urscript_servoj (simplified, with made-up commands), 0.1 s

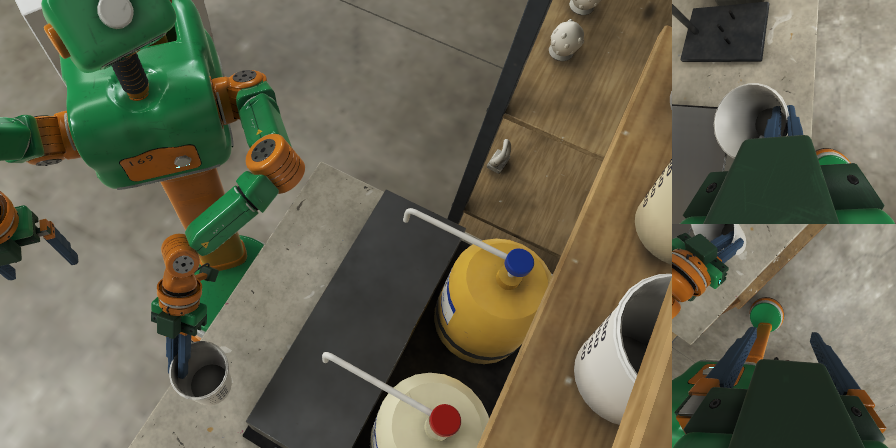R joints 155 23 -129 59 -37 115 -153, 336 -183 398, 0 0 -100, 0 -100 0, 80. L joints 115 8 -115 86 85 -47 49, 485 -49 189, 53 -28 -80, -58 -81 -9, 8. Torso joints 865. Camera 784 145 1252, -42 12 -90, 27 96 0
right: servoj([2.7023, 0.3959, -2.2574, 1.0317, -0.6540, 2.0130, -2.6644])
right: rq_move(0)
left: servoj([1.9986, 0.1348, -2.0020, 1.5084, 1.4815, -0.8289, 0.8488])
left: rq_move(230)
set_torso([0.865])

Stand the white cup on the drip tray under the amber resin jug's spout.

right: servoj([2.7007, 0.3942, -2.2576, 1.0292, -0.6553, 2.0126, -2.6657])
left: servoj([2.0738, 0.1629, -1.9904, 1.5367, 1.5660, -0.8545, 0.8072])
left: rq_move(238)
